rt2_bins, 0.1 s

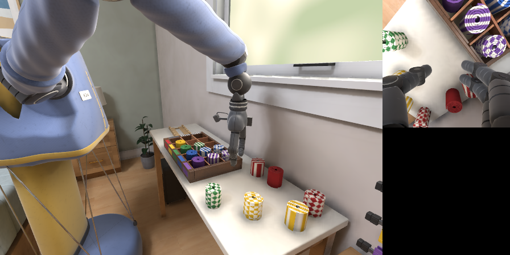R 762 -334 116, 0 1 -100, 49 87 1, 56, tips 0 -40 177, 15 39 178, -15 39 178. Base. Camera 530 -929 434, 11 94 -31, 99 -12 -3

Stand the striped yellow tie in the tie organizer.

0 135 111 128 128 128 128 160 128 128 128 128 128 128 128 128 128 128 128 128
